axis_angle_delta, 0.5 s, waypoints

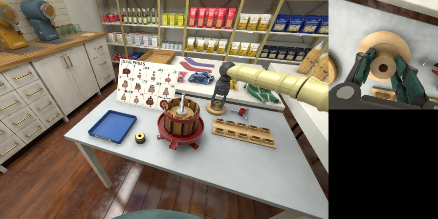R 892 -196 812, -1 0 -100, -19 -98 0, 45. Head 11 40. Camera 134 15 1353, 75 14 -64, 19 -98 0

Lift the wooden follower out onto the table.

position: 0.0 0.0 0.0; rotation: 0.28 0.94 0.18 0.2; gripper: 6.0
head: 0.2 -0.1
